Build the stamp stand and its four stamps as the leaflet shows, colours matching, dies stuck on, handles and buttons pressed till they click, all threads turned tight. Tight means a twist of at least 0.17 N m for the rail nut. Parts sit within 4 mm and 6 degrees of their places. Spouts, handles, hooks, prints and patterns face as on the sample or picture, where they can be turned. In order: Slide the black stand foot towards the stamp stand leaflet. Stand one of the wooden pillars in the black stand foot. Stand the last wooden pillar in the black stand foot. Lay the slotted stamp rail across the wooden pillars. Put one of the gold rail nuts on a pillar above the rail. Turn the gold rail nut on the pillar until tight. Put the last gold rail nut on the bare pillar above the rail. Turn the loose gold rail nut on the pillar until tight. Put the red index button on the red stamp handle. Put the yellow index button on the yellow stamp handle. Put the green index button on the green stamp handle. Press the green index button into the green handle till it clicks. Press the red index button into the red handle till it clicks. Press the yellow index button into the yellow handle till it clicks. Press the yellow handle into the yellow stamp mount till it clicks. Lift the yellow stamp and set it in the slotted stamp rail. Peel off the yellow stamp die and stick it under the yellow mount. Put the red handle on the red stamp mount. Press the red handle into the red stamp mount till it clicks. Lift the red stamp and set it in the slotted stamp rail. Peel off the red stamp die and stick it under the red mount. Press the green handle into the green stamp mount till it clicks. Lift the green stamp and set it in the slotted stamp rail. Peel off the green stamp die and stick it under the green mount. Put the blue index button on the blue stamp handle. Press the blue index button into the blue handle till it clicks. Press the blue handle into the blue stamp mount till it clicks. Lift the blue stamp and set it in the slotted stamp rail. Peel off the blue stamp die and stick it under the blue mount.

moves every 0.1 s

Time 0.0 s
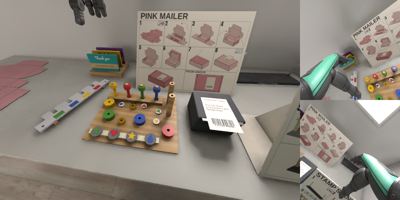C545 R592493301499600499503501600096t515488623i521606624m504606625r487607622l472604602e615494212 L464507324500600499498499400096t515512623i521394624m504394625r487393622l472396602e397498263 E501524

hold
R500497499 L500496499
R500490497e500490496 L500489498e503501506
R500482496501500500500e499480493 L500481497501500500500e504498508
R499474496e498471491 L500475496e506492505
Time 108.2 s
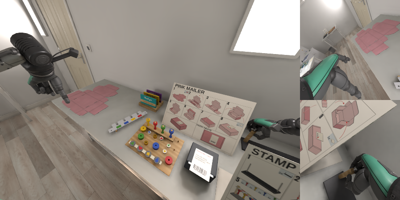C536 R637622336499600501495499600006t517531606i518561608m506544566r490541559l478540554e622540237 L400561340500600501584501445096t515512623i524394624m506393625r490460566l479461559e373533258 E509531

Rt500497500i500502500
Rt499494500i499507500m500500502r500500501l500500501
Ri499507500m500500505r500499503l501499502
Rm500500506r500498503l501498503
Rt500499500m500500507r500499503l501499503
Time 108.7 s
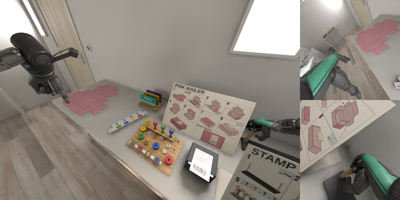C536 R637622336499600501495499600017t517524606i517569608m506543570r490540562l479539556e622540237 L400561340500600501584501445096t515512623i524394624m506393625r490460566l479461559e373533258 E509531

Rr500500502
Rm500501506r500500502l500500502
Rr500500502
hold
hold
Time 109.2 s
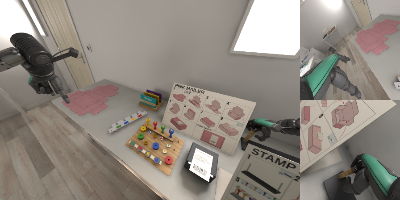C536 R637623336499600501495499600018t517524606i517569608m506544577r490540565l479539559e622540237 L400561340500600501584501445096t515512623i524394624m506393625r490460566l479461559e373533258 E509531

R499493500
R499484500
R499470501
R500459500m500500498
R499453498500501500500
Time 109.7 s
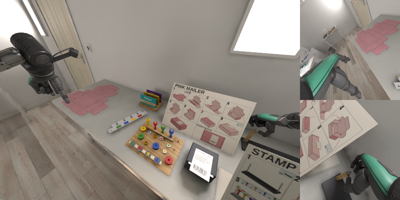C536 R637611336499600501495499600018t517524606i517569608m506544577r490540566l479539559e623538233 L400561340500600501584501445096t515512623i524394624m506393625r490460566l479461559e373533258 E509531

R497455495500503500500m500500498
R492467491499508500500m500499498
R486482486499513500500
R482493482499516500500
R481497480499518500500
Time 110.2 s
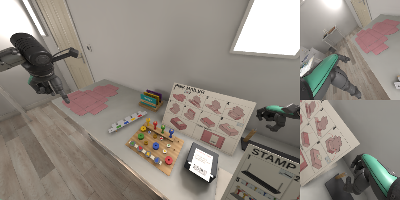C536 R632597330500600501512499599017t517524606i517569608m506543574r490540566l479539559e625536222 L400561340500600501584501445096t515512623i524394624m506393625r490460566l479461559e373533258 E509531

R480498480499519500500
R480498481499519500500
R479499483500519501500
R477500486500519501500
R473500491499519500500
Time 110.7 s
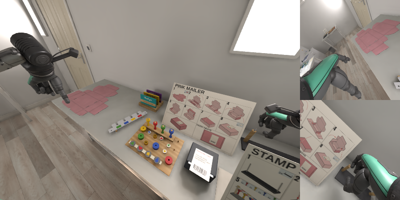C536 R621597321500600501545500589017t517524606i517569608m506543574r490540566l479539559e625538214 L400561340500600501584501445096t515512623i524394624m506393625r490460566l479461559e373533258 E509531

R470501497499519500500
R466502503499519501500e500489529
R463503508499519501500e498484538
R462502512500519500500e494483546
R461504513500519500500e490485551
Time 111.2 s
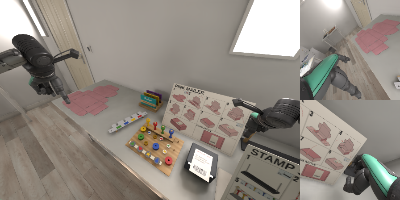C536 R603598323500600500573500569017t517524606i517569608m506543574r490540566l479539559e624533230 L400562340500600501584501445096t515512623i524394624m506393625r490460566l479461559e373533258 E509531

R459504513499519501500e484485553
R459503514499519501500e480487553
R460502514500519501500e475489551
R460503513500519500500
R461503513499519500500
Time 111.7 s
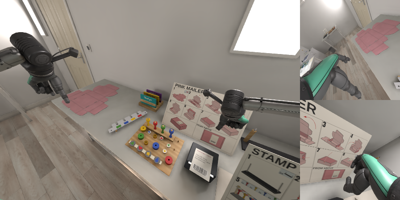C536 R582599330500600500592500540017t517524606i517569608m506543574r490540566l479539559e612526257 L400561340500600501584501445096t515512623i524394624m506393625r490460566l479461559e373533258 E509531

R460504514499518501500
R460503514500518501500
R460503514500519500500
R461503513500519500500e459504533
R460503513500519500500
